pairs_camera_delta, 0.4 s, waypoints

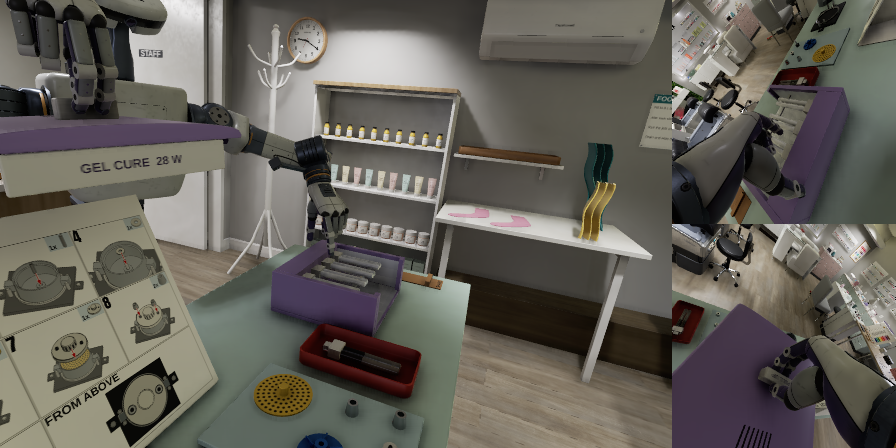R -275 -135 411, -9 96 27, 70 26 -67, 12, tips 20 30 124, 30 56 124, 8 59 125, -10 43 56, -22 42 51. L -36 43 876, -10 96 28, -52 -28 80, 58, tips 15 3 125, 15 -96 126, 6 -43 75, -10 -41 65, -22 -39 59. Base. Camera 1199, 9 -96 -27

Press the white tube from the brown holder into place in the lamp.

R: position x=+0 y=+0 z=+0 grip=-12 thumb thumb_x=+6 thumb_y=+31 thumb_z=-14 index index_x=-10 index_y=-18 index_z=-9 middle middle_x=-2 middle_y=-9 middle_z=-5 ring ring_x=+0 ring_y=+0 ring_z=+0 little little_x=+0 little_y=+0 little_z=+0 | L: position x=-1 y=+1 z=-1 rotation rx=+2.2 ry=-34.0 rz=-11.0 thumb thumb_x=+0 thumb_y=+0 thumb_z=+0 index index_x=+0 index_y=+0 index_z=+0 middle middle_x=+0 middle_y=+0 middle_z=+0 ring ring_x=+0 ring_y=+0 ring_z=+0 little little_x=+0 little_y=+0 little_z=+0 | base forward=+0 left=+0 turn_left=+0.0
